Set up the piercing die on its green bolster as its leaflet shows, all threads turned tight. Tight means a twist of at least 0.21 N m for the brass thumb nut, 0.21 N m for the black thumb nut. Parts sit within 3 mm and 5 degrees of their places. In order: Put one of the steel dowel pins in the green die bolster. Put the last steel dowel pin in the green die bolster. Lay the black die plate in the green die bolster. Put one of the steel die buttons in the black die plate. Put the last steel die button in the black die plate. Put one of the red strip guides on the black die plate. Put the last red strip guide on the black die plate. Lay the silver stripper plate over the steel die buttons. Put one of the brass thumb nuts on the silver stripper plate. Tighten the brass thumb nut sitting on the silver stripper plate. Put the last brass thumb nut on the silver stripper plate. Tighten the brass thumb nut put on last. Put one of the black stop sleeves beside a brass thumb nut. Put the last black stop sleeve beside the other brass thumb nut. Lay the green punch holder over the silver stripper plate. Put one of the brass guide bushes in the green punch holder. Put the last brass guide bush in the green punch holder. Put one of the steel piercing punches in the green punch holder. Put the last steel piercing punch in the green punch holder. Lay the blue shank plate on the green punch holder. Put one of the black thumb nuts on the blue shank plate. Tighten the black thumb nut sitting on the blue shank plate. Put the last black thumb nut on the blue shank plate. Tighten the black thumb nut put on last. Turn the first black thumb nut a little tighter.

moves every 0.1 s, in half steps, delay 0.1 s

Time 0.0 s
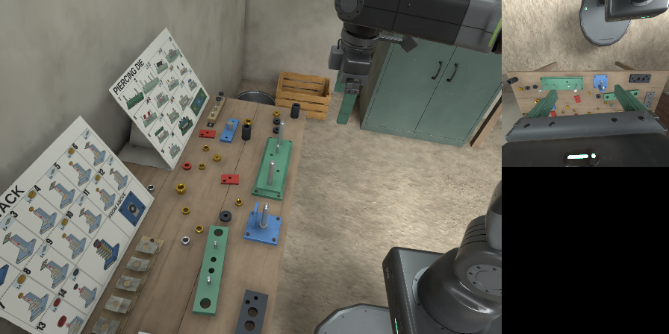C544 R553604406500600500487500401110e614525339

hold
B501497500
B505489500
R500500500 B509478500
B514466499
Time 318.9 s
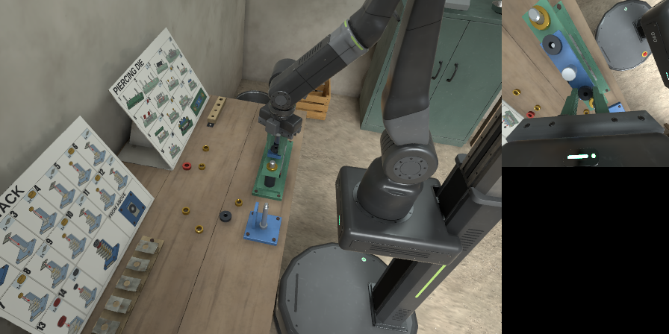C544 R526666438500600500571500430026e571530412

R500498500500616500500
R500498500498616501500
R502498499498616501500
R502498499500614500500
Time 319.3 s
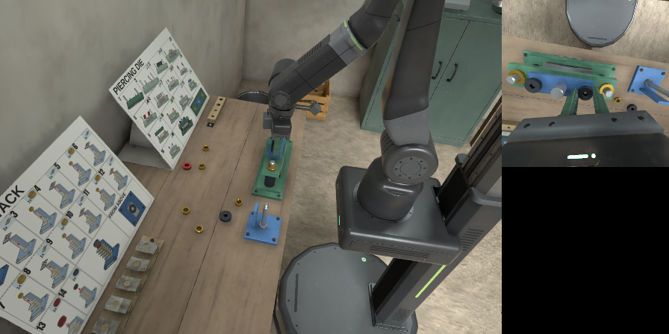C544 R526666438500600500493500400026e570530412

R502498499500614500500
R502498499498616501500
R502498499498616501500
R500498500500616500500
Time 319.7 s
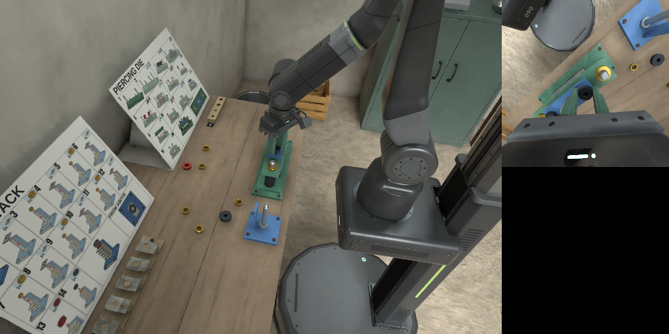C544 R526666438500600500427500432026e570530412

R500498500500616500500
R502498499500616500500
R502498499500616500500
R500498500500616500500
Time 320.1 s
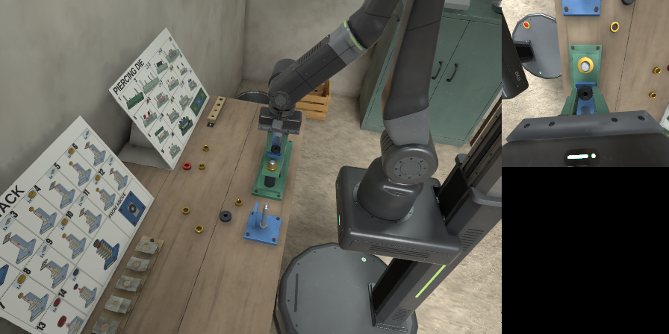C544 R526666438500600500401500512026e570530412

R500498500500614500500
R500498500500612500500
R500498500500598500500
R500498500501580502510
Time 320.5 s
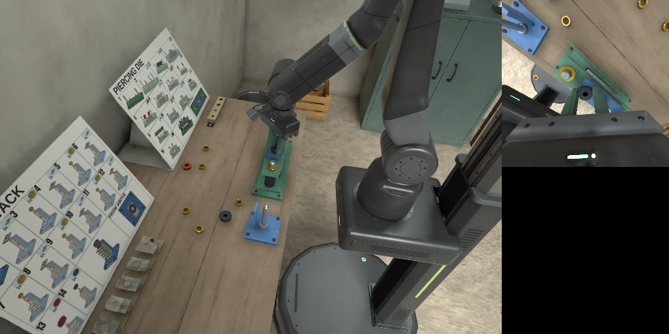C544 R526666438500600500453500588026e570530412

R500498500501556502508
R500498500500528500500
R500498500500484500500
R502498499500444500500
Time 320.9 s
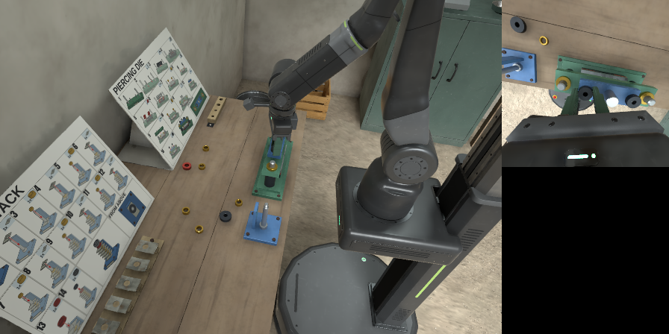C544 R526666438500600500493500600026e570530412

R502500499500412500500
R502500499500392500500
R502500499500382500500
R502500499500380500500
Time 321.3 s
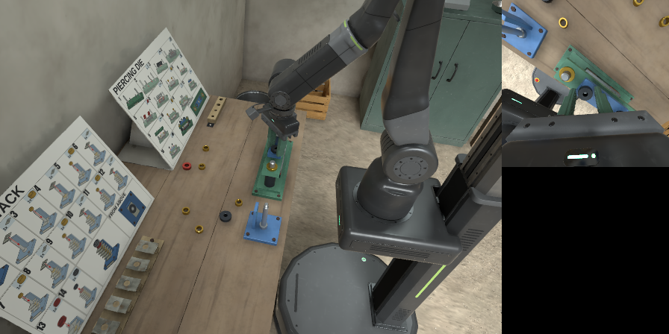C544 R526666438500600500439500579034e570530412

R500500500500382500500
R500498500500382500500
R503498501500380500500
R503500501500380500500
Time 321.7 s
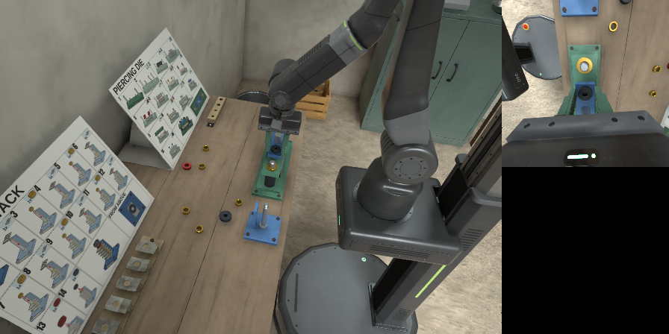C544 R526666438500600500400500503034e570530412

R502500499500382500500
R500500500500382500500
R500498500500380500500
R500498500502380499500
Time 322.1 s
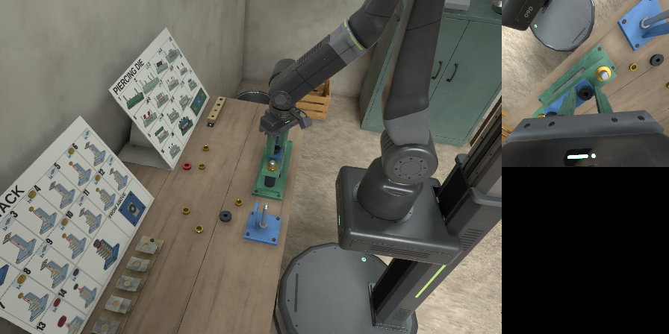C544 R526666438499600500435499424034e570530412

R502500499503380501500
R502500499500380500500
R502500499500382500500
R500500500500382500500
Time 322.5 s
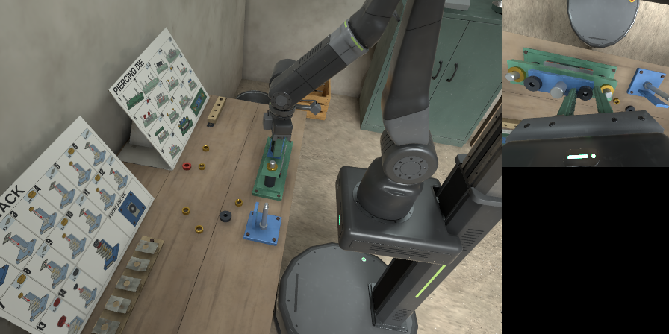C544 R526666438500600500519500402034e570530412

R500498500500380500500
R502498499500380500500
R502500499500382500500
R500500500501382502500
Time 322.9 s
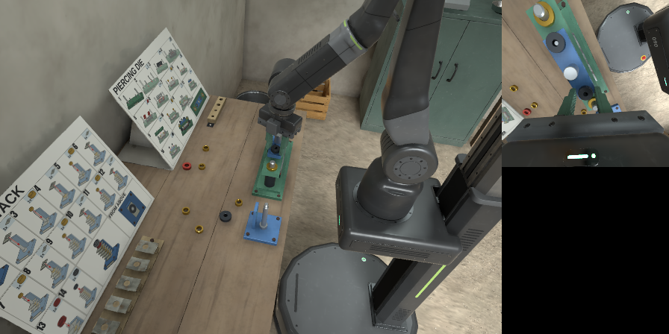C544 R526666438500600500588500453034e570530412

R500500500501380502500
R502498499500382500500
R502498499502398499500
R500500500500418500466
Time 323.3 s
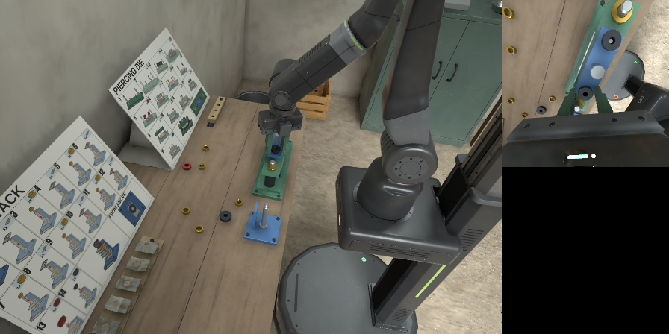C544 R526666437500600500592500538034e570530412

R500500500500444500500
R500500500500466500500
R502498499
R502498499500496500500
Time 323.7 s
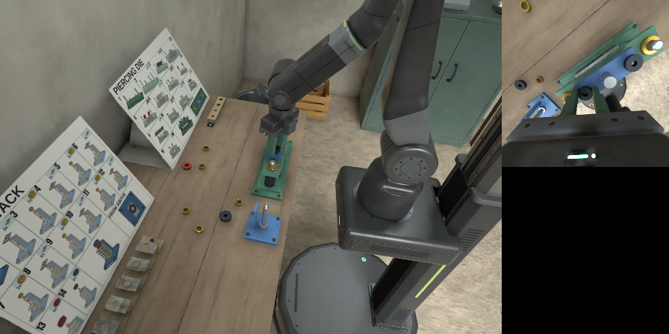C544 R526666438500600500566500575027e570530412

hold
hold
hold
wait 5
R502498499500528500500
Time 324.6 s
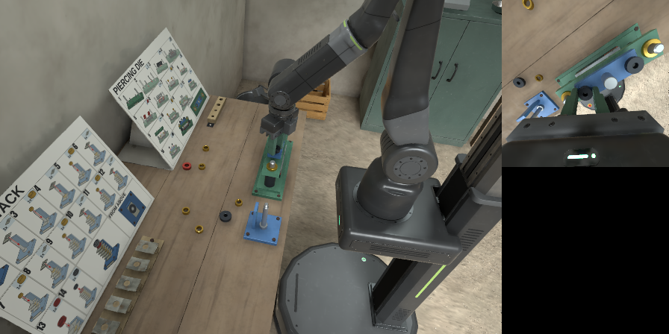C544 R526666438500600500565500576027e570530412

R502498499500558500500
R502498499500584500500
R502498499500600500500
R502498499500608500500
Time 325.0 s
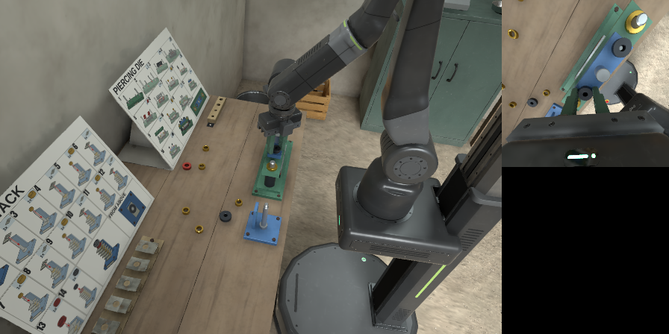C544 R526666438500600500588500547027e570530412

R502498499500610500500
R502498499500610500500
R502498499500610500500
R502498499500610500500
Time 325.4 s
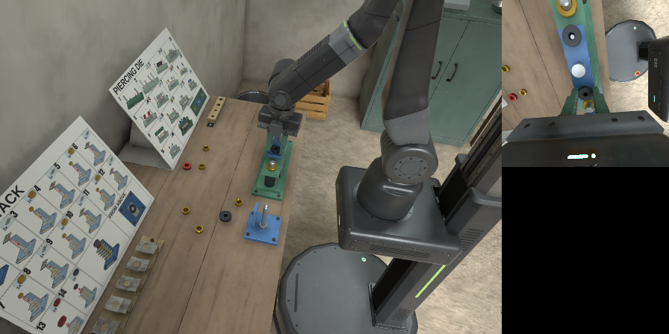C544 R526666438500600500591500458027e570530412

R502498499500610500500
R502498499500610500500
R502498499500612500500
R502498499500612500500
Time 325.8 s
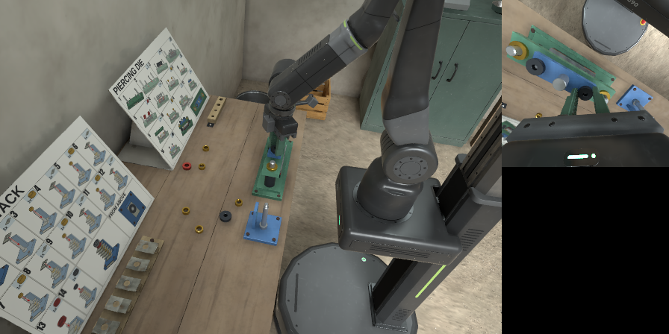C544 R526666438500600500541500409027e570530412

R502498499500602500500
R502498499500564500500
hold
R502498499500504500500
